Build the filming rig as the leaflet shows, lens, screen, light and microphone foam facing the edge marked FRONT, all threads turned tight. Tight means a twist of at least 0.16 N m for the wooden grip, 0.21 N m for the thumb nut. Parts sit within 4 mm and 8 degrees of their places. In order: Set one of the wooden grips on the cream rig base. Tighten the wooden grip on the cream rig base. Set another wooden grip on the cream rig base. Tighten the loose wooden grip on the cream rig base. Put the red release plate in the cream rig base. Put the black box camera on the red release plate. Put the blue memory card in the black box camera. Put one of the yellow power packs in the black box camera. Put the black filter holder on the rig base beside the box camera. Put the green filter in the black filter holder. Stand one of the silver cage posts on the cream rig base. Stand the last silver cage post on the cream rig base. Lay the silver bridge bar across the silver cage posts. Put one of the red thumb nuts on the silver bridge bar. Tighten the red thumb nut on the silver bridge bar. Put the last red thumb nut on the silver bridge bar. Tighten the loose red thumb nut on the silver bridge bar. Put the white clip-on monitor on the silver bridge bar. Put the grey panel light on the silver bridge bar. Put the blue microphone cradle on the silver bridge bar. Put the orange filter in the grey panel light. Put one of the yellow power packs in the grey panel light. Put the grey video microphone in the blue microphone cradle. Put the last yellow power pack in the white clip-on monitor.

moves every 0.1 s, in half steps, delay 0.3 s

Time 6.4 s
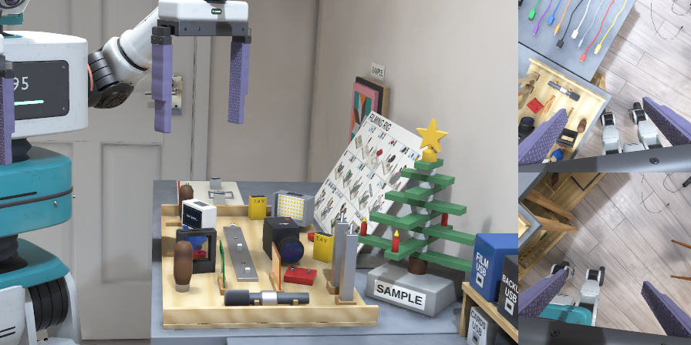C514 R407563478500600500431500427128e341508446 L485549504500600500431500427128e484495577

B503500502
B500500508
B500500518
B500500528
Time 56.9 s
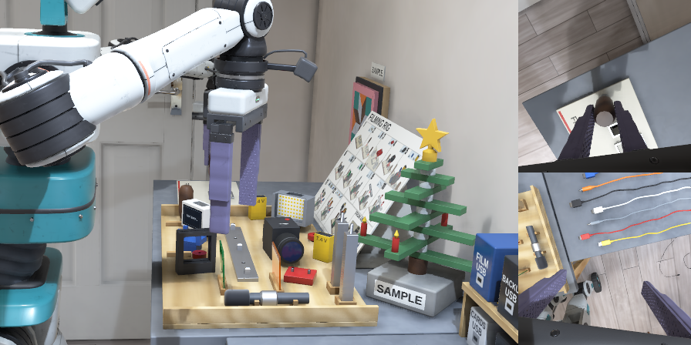C514 R496576486500600500477500403128e447536436 L474620751500600500599500485033e418544701

hold
hold
L500474500
L500448500
L499428496500496500500
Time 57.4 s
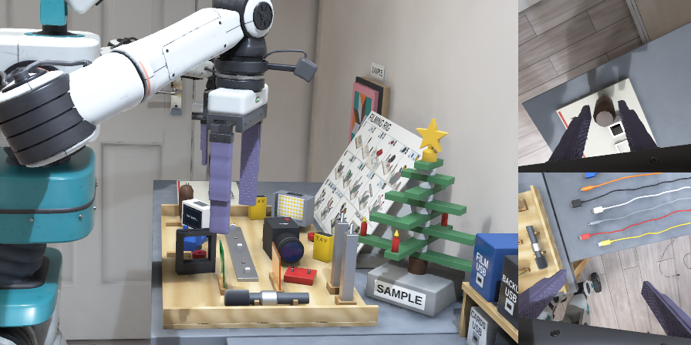C514 R496576486500600500477500403128e447536436 L474620751501600500599499484047e418544701

L499424486500492500508
L496444465500482500500
L493472442498468501500
L491492418498452501500
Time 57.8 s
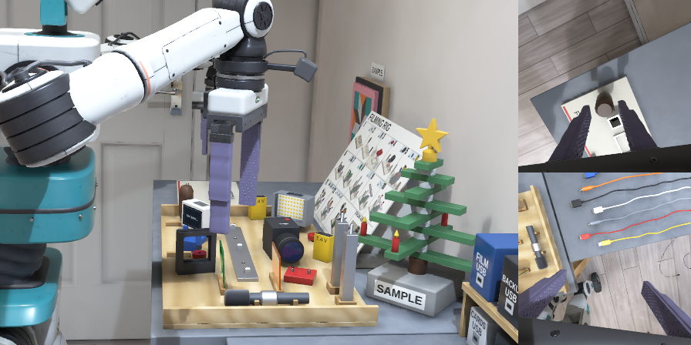C514 R496576486500600500477500403128e447536436 L474610751501600500599499486047e417541701

L489498399498442501500
L487500390498438501500
L488500387497438500500
L486502386497438500500
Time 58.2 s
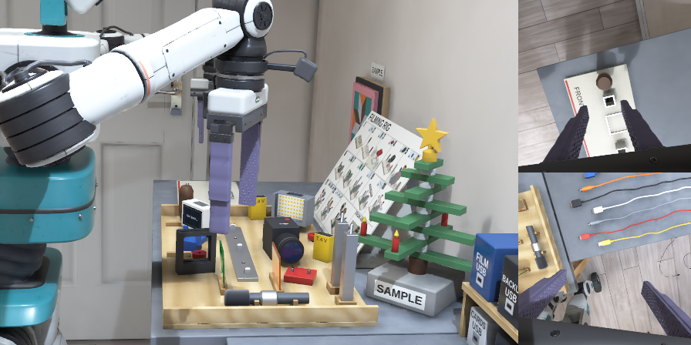C514 R496576486500600500477500403128e448536436 L472602736501600501599499515055e402540704

L488502387497436500500
L488502387496436501500
L486502386496438501500
L488502385496438501500
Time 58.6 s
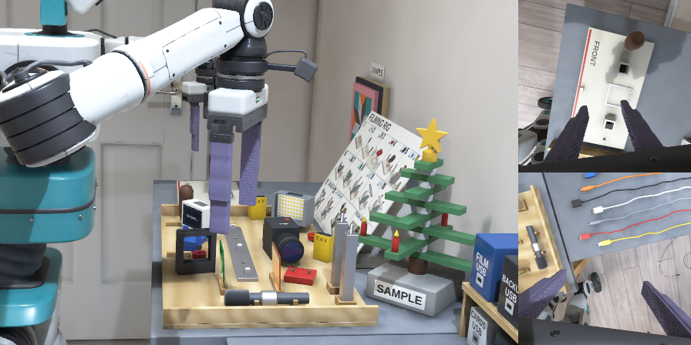C514 R496576486500600500477500403128e448536436 L470602711501600502581498558055e394542704

L489502386497436502500
Re498500501 L488502387498436501500e523486500
L488502387497438500500e529482498
L488502395497442500500e536480497
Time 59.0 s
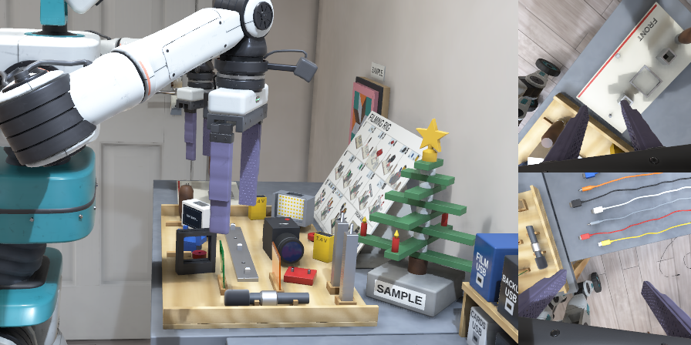C514 R496576486500600500477500403128e448536436 L467602687501600501545499589055e394542704

L490506406496448501500
L495516433496462501500
L495526458498478501500
L498522481498490501500
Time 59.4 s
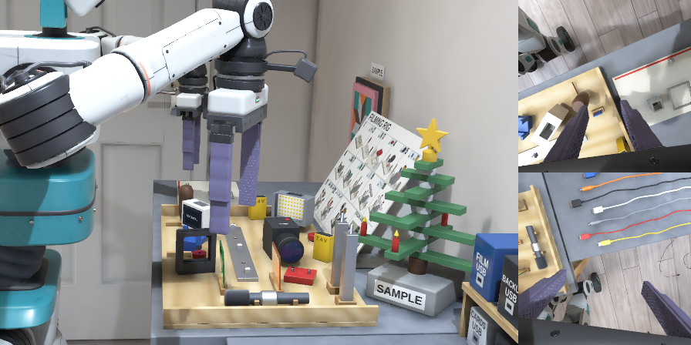C514 R496576486500600500477500403128e448536436 L464603664500600501501499600055e402538703

L501512494
L500506500
L500504500
hold
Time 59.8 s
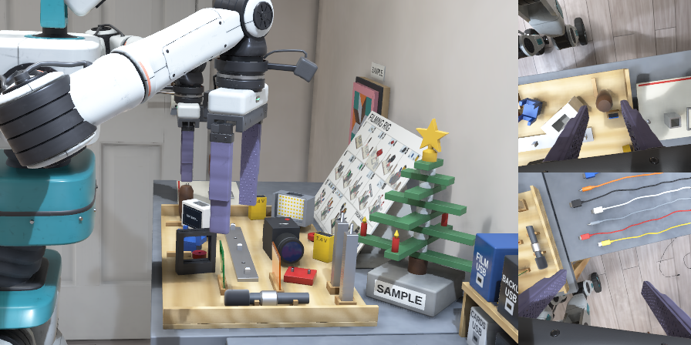C514 R496576486500600500477500403128e448536436 L463607656500600501486499599055e405538703

hold
hold
L500518500
L500538500
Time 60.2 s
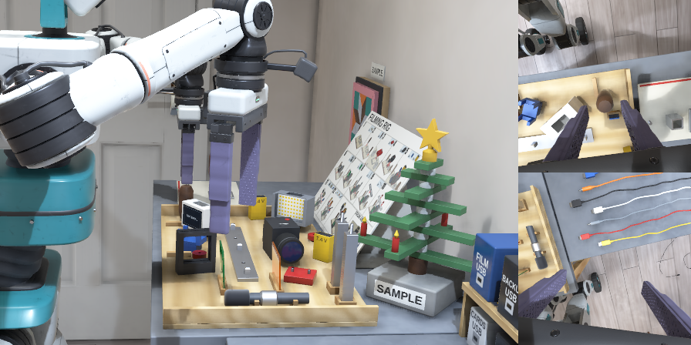C514 R496576486500600500477500403128e448536436 L463607656500600500486500599055e405538703

L500548500
L500548500499500498500
L500538500
L500526500
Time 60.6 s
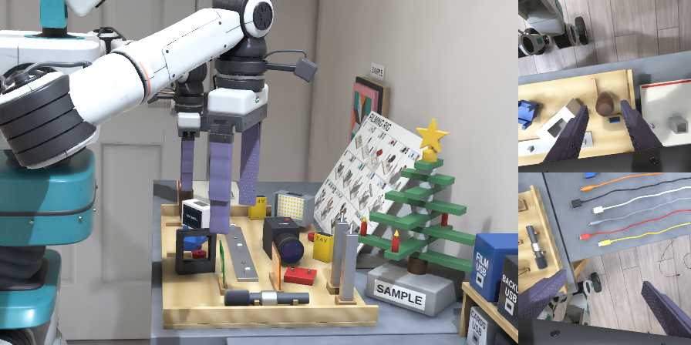C514 R496576486500600500477500403128e448536436 L463613656500600500486500599055e405539703

L500514500
hold
hold
L500500500500500500463
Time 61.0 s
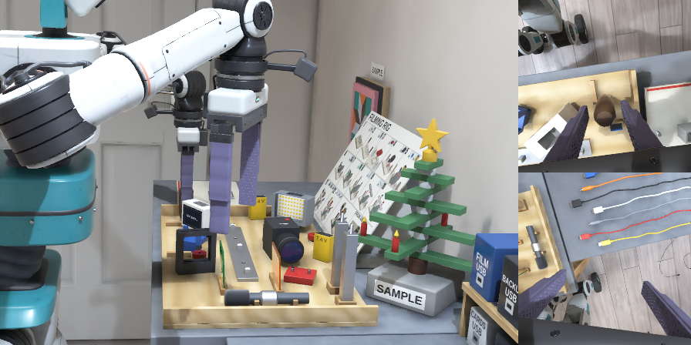C514 R496576486500600500477500403128e448536436 L463621656500600500486500599055e406541703

hold
hold
hold
hold
hold
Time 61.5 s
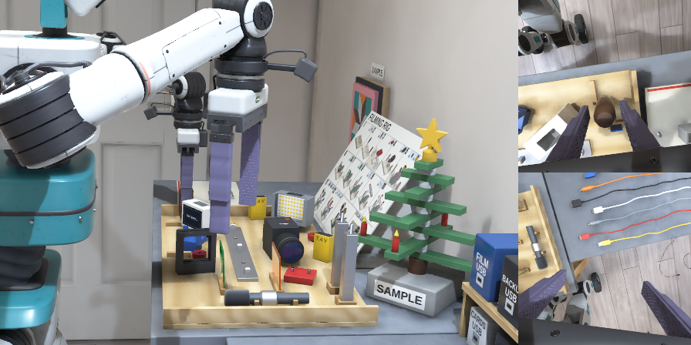C514 R496576486500600500477500403128e448536436 L463621656500600500486500599041e406541703

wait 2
L500476500
L501450502500496500500
L506434508500482500500
L510434515500470500500
L512452519500466500500
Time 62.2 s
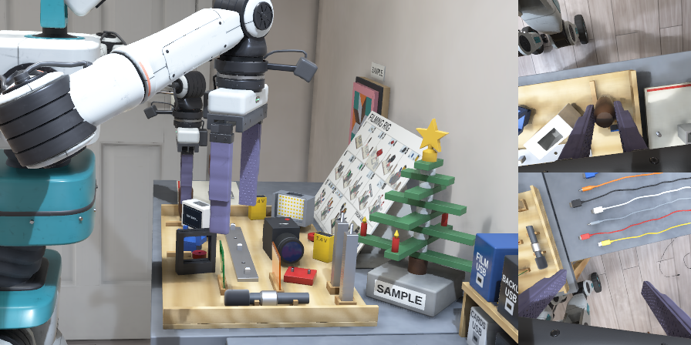C514 R496576486500600500477500403128e448536436 L463617656500600500486500599033e405540703

L512474519501464502500e500488500
L513488520501460502500e506490498
L517494525500452500500e502496499
L518498526500446500500e500496500
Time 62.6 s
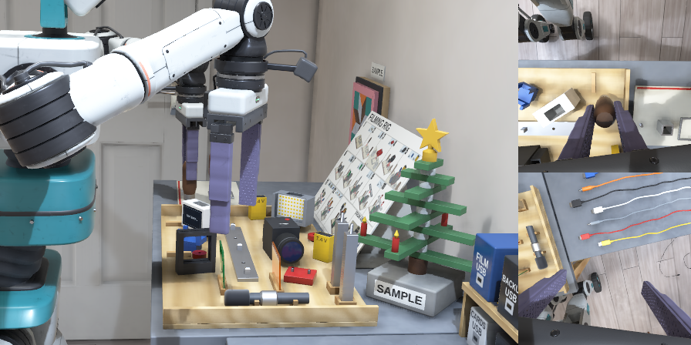C514 R496576486500600500477500403128e448536436 L465605659501600500464501593033e404538703

L518500529500442500500
L519500531500440500500
L519502531502440499500
L519502531502440499500
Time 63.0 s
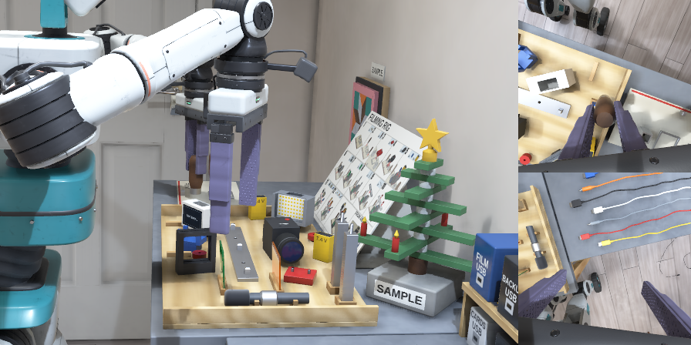C514 R496576486500600500477500403128e448536436 L469604665500600500432500573033e404537703

L521500529500440500500
L521500529500440500500
L519502531500440500500
L519502531500440500500
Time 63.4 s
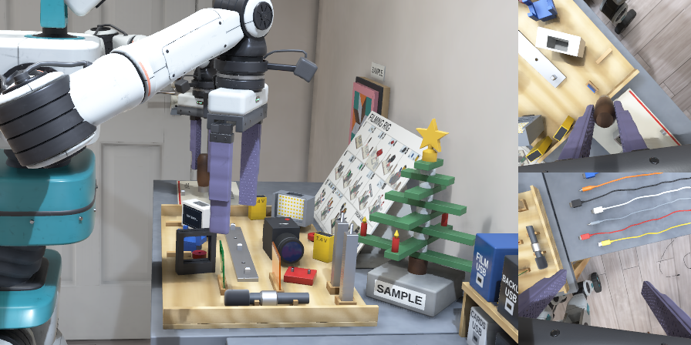C514 R496576486500600500477500403128e448536436 L473604671500600500406500535033e405537703

L519502531502440499500
L520504528502446499500e509494498
L517508525500452500500e509494498
L513514520500458500500e509496498
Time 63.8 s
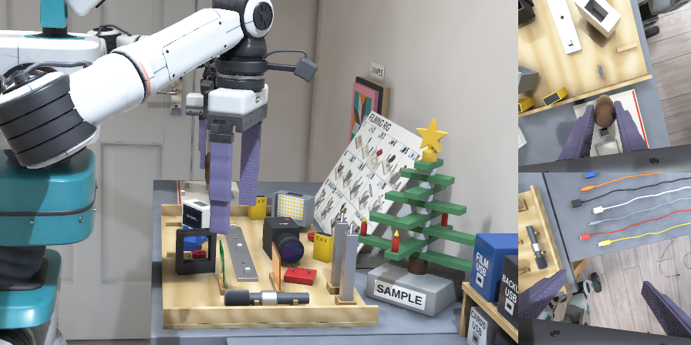C514 R496576486500600500477500403128e448536436 L477605677500600499400500495033e406538703

L511522517500466500500
L508532514502474499500
L506538511500478500500
L504528505500488500500
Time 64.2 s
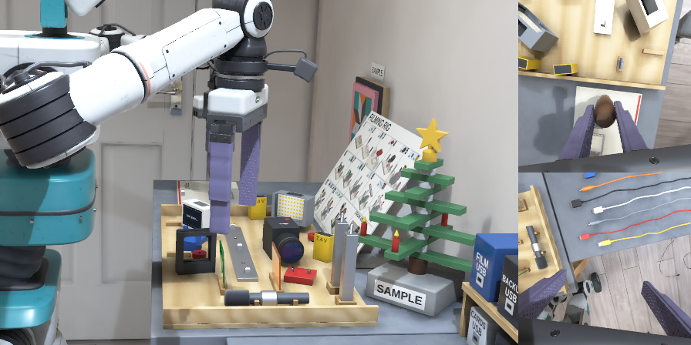C514 R496576486500600500477500403128e448536436 L481608683500600500411500455033e409537703

L501514502
L500504500
L500502500500500500500
L500502500
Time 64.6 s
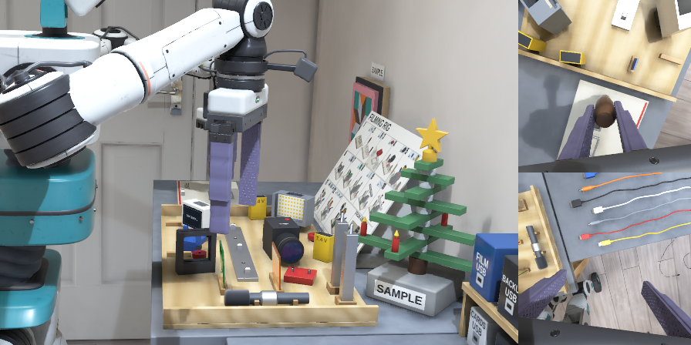C514 R496576486500600500477500403128e448536436 L482614685500600500417500444033e410538703

hold
hold
hold
L500502500
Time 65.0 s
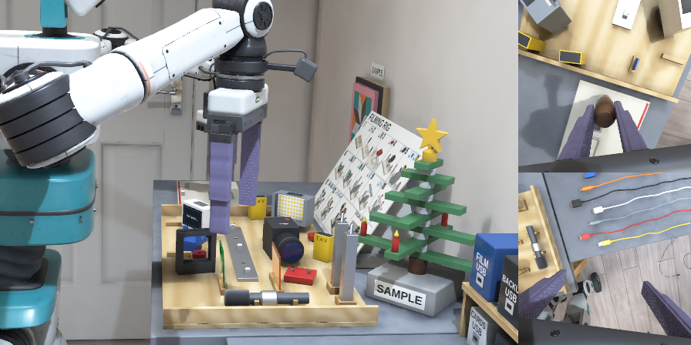C514 R496576486500600500477500403128e448536436 L482615685500600500417500444033e410538703

L500504500
L500506500
L500506500
L500508500
L500508500
L502508499
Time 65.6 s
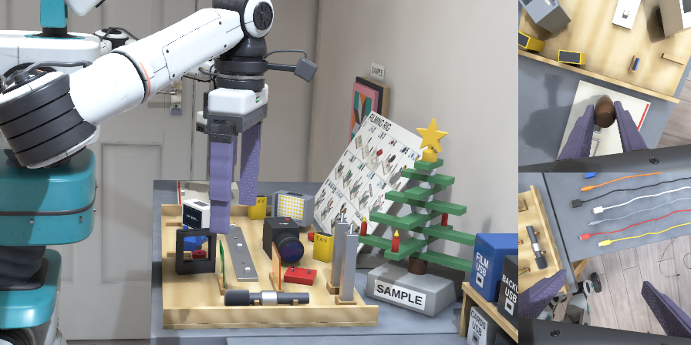C514 R496576486500600500477500403128e448536436 L482616685500600500417500444033e410539703

L502510499
L500510500
L498510501
L500510500
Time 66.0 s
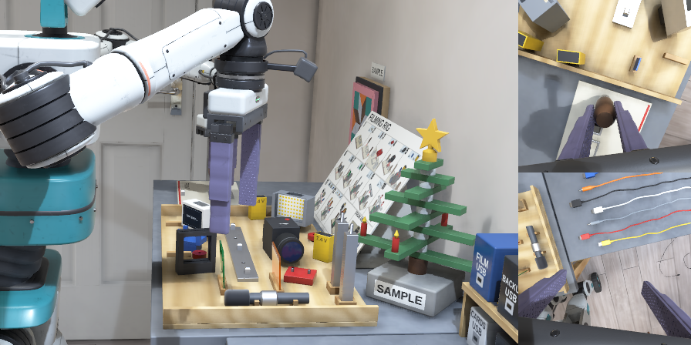C514 R496576486500600500477500403128e448536436 L483618685500600500417500444033e410539703

L500512500
L500500500
hold
hold
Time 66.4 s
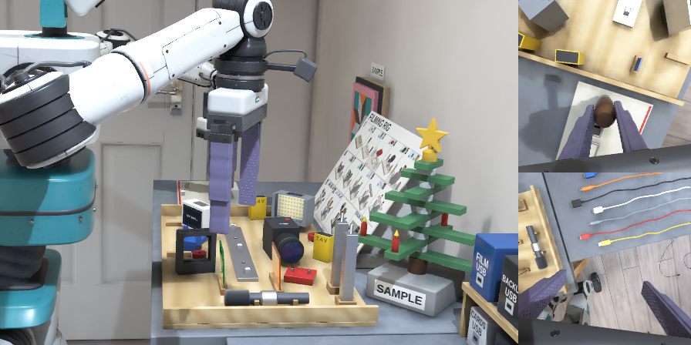C514 R496576485500600500477500403128e448536436 L483619685500600500417500444033e411539702

hold
hold
hold
L500500500500546500500
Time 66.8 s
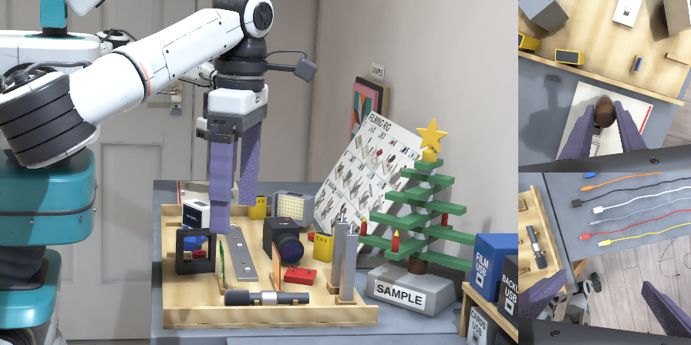C514 R496576486500600500477500403128e448536436 L483619685500600500417500444033e410539703

L500500500500592500500
L500500500500608500500
L500500500500610500500
L500500500500610500500e502494499
L500500500500610500500
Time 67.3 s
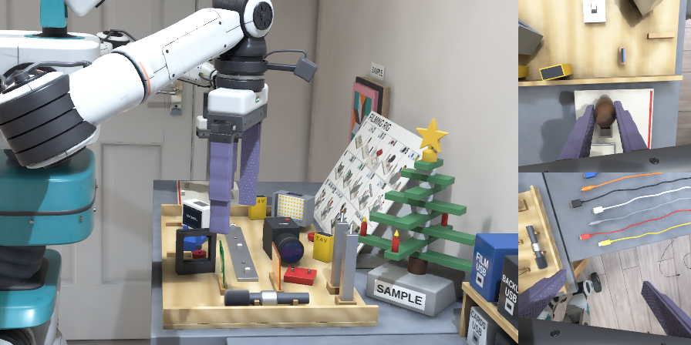C514 R496576486500600500477500403128e448536436 L483619685500600500400500496033e410540703

L500500500500610500500
L500500500500610500500
L500500500500610500500
L502500499500610500500
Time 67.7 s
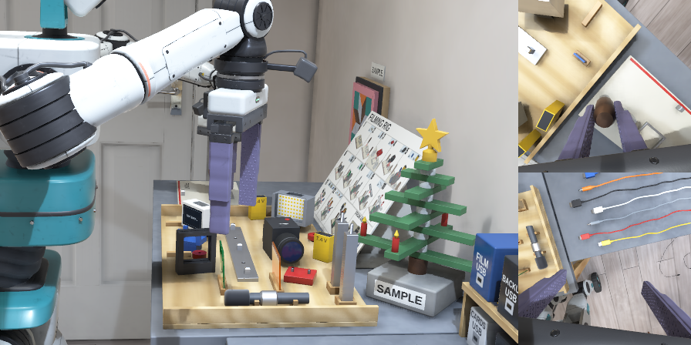C514 R496576486500600500477500403128e448536436 L482619685500600500430500571033e410540703

L502500499500608500500e500496500
L502500499500608500500
L502500499500610500500
L502500499500610500500
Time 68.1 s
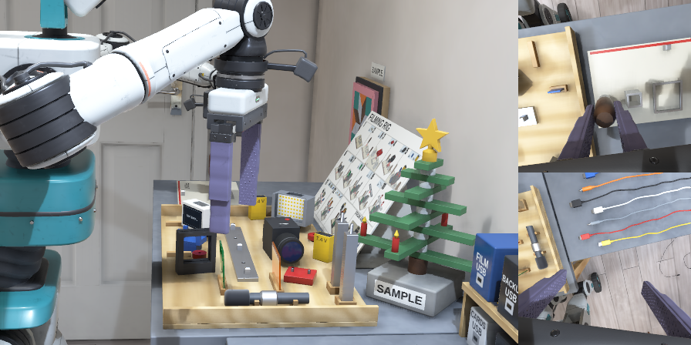C514 R496576486500600500477500403128e448536436 L482619685500600500505500600033e410540703

L502500499500610500500e500500500
L502500499500610500500
L502500499500610500500
L502500499500610500500e502494499
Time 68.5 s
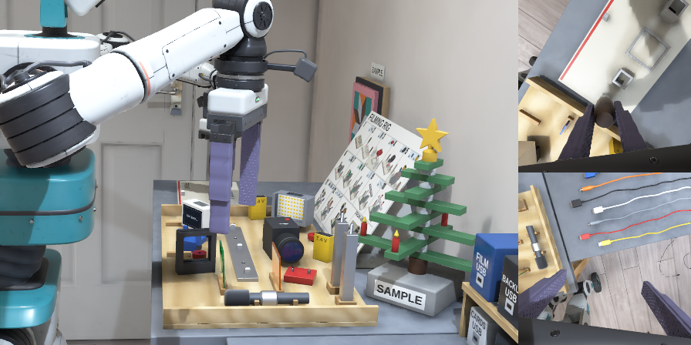C514 R496576486500600500477500403128e448536436 L482619685500600500578500563033e410541703

L502500499500610500500
L500500497500610500500
L500500497500610500500
L500500497500610500500
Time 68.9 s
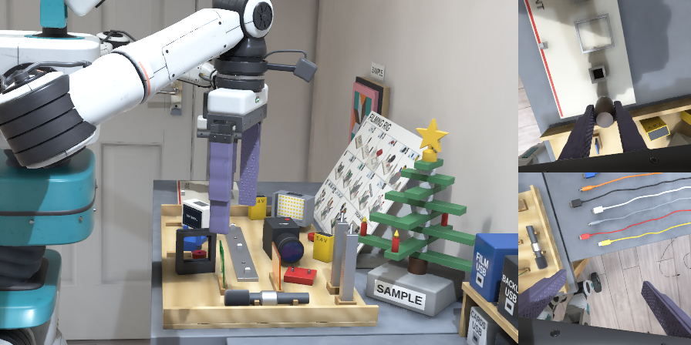C514 R496576486500600500477500403128e448536436 L483619685500600500599500485033e410540703

L499500498498610501500
L499500498498606501500e500496500
L499500498500592500500
L499502498500570500510
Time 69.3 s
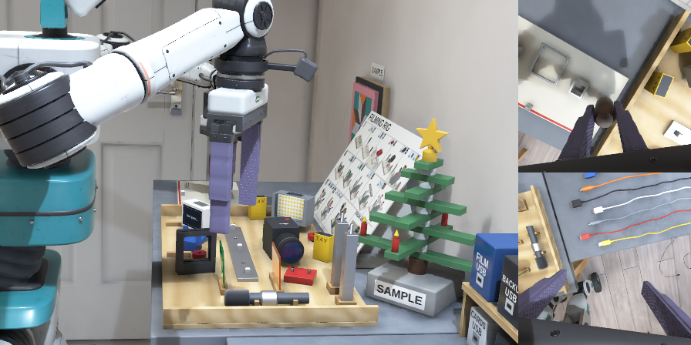C514 R496576486500600500477500403128e448536436 L483619685500600500555500416033e410541703

L499502498498540501508
hold
hold
hold
